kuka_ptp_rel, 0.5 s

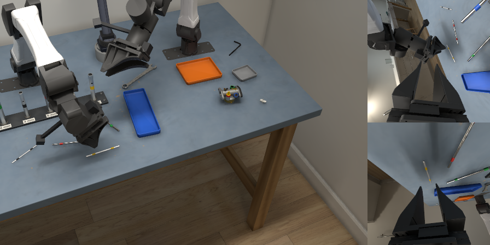R joints 12 32 79 65 57 -82, 462 -160 59, -5 54 -84, -100 -9 0, 31. L joints 45 3 101 20 86 87, 366 -80 226, 53 -63 -57, -36 43 -83, 31. Camera 1308 -243 977, -65 28 -71, 36 93 4

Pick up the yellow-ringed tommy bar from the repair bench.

R: PTP_REL {A1 1.42, A2 2.01, A3 5.32, A4 -7.92, A5 -0.03, A6 1.65}
L: PTP_REL {A1 0.00, A2 -0.05, A3 0.00, A4 0.00, A5 0.00, A6 0.00}
